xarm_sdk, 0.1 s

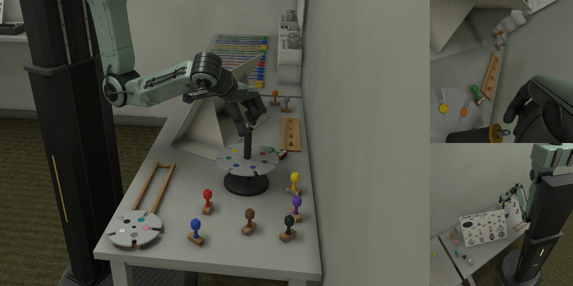R 491 103 188, 43 10 -90, -15 99 4, 25, tips 22 25 129, 22 87 131, 8 53 89, -13 49 79. Base. Camera 962 -879 728, -46 75 -47, 86 52 0
arm.set_servo_cartesian([490.7, 103.0, 187.8, 177.3, 25.9, -172.6])
arm.set_gripper_position(185)
arm.move_thumb(22.0, 25.5, 128.6)
arm.move_index(22.2, 86.6, 130.6)
arm.move_middle(8.1, 52.7, 89.4)
arm.move_ring(-13.5, 48.7, 79.2)
base.move(0.0, 0.0, 0.0)

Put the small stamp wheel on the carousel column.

arm.set_servo_cartesian([490.7, 103.0, 189.7, 177.3, 25.9, -172.6])
arm.set_gripper_position(186)
arm.move_thumb(22.1, 25.5, 128.5)
arm.move_index(22.3, 86.9, 130.6)
arm.move_middle(8.1, 52.7, 89.1)
arm.move_ring(-13.4, 48.7, 79.3)
